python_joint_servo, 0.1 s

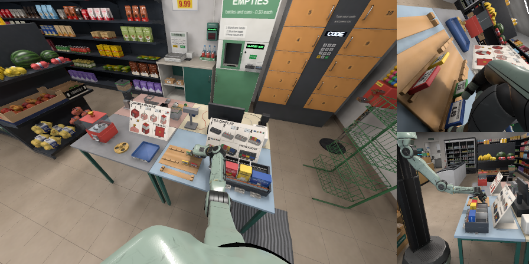R joints -42 33 51 51 -60 -104, 485 572 39, 23 37 -90, -53 82 21, 37, tips 20 18 148, 20 95 150, 8 53 90, -13 48 79. Torso joints 666. Base. Head 51 43. Camera 82 65 896, 46 57 -68, 78 -63 0
arm.servo_j([-0.738, 0.567, 0.892, 0.896, -1.051, -1.807])
arm.gripper.move(0.037)
arm.move_thumb(0.020, 0.018, 0.148)
arm.move_index(0.020, 0.095, 0.150)
arm.move_middle(0.008, 0.053, 0.090)
arm.move_ring(-0.013, 0.048, 0.079)
torso.move(0.666)
base.move(0.000, 0.000, 0.000)
head.move(0.894, 0.752)

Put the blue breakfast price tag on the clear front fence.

arm.servo_j([-0.738, 0.569, 0.886, 0.898, -1.048, -1.811])
arm.gripper.move(0.031)
arm.move_thumb(0.020, 0.024, 0.148)
arm.move_index(0.020, 0.091, 0.150)
arm.move_middle(0.007, 0.053, 0.089)
head.move(0.893, 0.752)
